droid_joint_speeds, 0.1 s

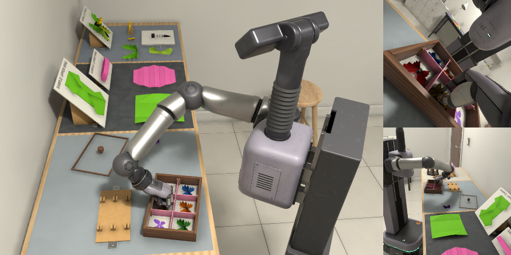R joints 100 -6 63 77 -38 -90 -129, 334 105 22, -7 -2 -100, -95 -31 7, 1, tips 13 29 105, 13 49 105, 6 37 60, -8 34 54. Torso joints 672. Base. Camera -53 826 982, 30 -72 -62, -91 -41 3

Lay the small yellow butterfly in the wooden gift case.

[0.00, 0.00, 0.00, 0.00, 0.00, 0.00, 0.00, 0.94, 0.000, 0.000, 0.000, 0.000, 0.011, 0.000, 0.000, 0.000, 0.000, 0.000, 0.000, 0.000, 0.000, 0.000, 0.000, 0.00]
